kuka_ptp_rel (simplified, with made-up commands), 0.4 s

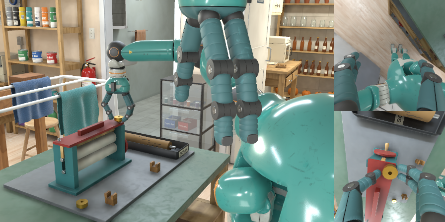R joints 81 117 -83 74 -68 87 5, 287 -695 1053, 0 0 -100, -87 50 0, 36, tips 0 -27 145, 12 26 146, -12 26 146. L joints 143 73 -79 96 -44 115 -25, 316 195 1326, 0 0 -100, 0 -100 0, 126, tips 0 75 145, 12 -74 147, -12 -74 147. Torso joints 476. Base. Camera 449 521 1416, -26 -93 -27, -96 27 1

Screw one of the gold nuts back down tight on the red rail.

R: PTP_REL {A1 -1.57, A2 -0.01, A3 1.36, A4 0.08, A5 0.43, A6 0.17, A7 -50.80}
R: GRIP(36.1)
